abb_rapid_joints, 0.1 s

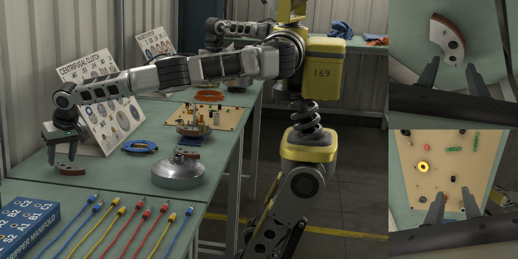R joints 78 73 -72 128 -89 97 -56, 339 -280 138, 0 0 -100, -94 -35 0, 31. L joints 86 42 -108 44 -63 59 -44, 613 383 32, 26 -21 -94, 63 78 0, 48. Torso joints 428. Base. Camera -89 1574 560, 25 -92 -31, -96 -27 3
T_ROB_R: MoveAbsJ [78.1,72.6,-72.4,127.6,-89.1,97.0,-55.8], vmax, fine, tool0;
T_ROB_R: g_MoveTo 30.9;
T_ROB_L: MoveAbsJ [86.0,42.5,-107.7,44.2,-62.9,59.0,-44.4], vmax, fine, tool0;
T_ROB_L: g_MoveTo 47.9;
Set_torso [428.3];
Set_base [0.0,0.0,0.0];

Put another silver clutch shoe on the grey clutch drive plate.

T_ROB_L: MoveAbsJ [84.6,41.7,-107.2,42.9,-62.5,58.4,-45.7], vmax, fine, tool0;
